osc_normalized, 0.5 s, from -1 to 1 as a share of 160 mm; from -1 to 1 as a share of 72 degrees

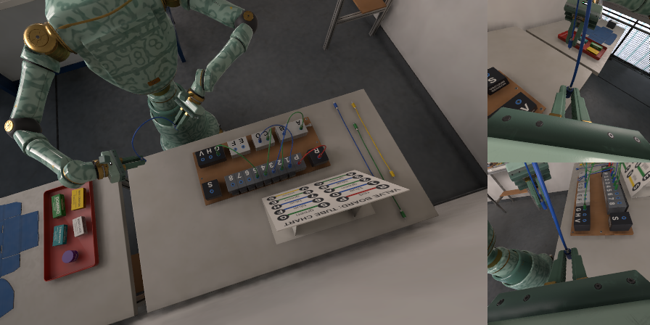R 521 -187 999, -3 80 -60, 100 3 -1, 12. L 462 2 1001, 20 -84 -50, -97 -24 1, 12. Base. Camera 1009 55 1801, -32 11 -94, 51 86 -7

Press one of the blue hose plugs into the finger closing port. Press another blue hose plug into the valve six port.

[0.000, 0.000, 0.000, 0.000, 0.000, 0.000, 1.00, -0.002, -0.004, -0.003, 0.000, 0.000, 0.000, 0.99, 0.042, 0.007, 0.012]
